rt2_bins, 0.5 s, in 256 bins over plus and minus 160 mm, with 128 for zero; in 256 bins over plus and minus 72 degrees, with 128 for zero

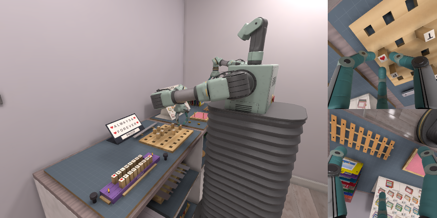R 471 -643 279, 0 0 -100, 0 100 0, 142, tips 0 -82 147, 71 41 147, -71 41 147. L 447 9 81, 0 0 -100, -14 99 0, 33, tips 0 24 146, 21 -12 147, -21 -12 147. Base. Camera -131 872 492, 62 -73 -28, -77 -64 -2

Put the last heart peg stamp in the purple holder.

0 128 128 128 128 128 128 0 128 128 128 128 128 128 128 128 128 129 128 120 128 128 128 224 128 124 128 124 130 128 133 131 128 128 128 128
